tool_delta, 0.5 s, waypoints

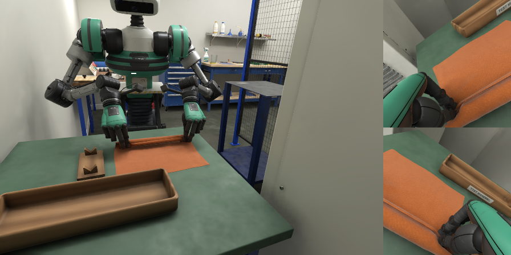R -214 332 647, 12 99 1, 34 -3 -94, 0, tips 16 39 126, 23 50 126, 8 50 127, -10 43 56, -22 42 50. L 0 332 721, -9 99 -8, -34 4 94, 0, tips 16 -38 126, 25 -47 125, 8 -49 127, -10 -43 56, -22 -41 51. Base. Camera 1215, 2 37 93, 100 -5 0

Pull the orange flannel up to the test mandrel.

R499504501500500500502t500494498i501512500m499512499r500499504l500499503 L499497502500500500503t499504498i501485502m499487499r500502505l501501503 B500500500
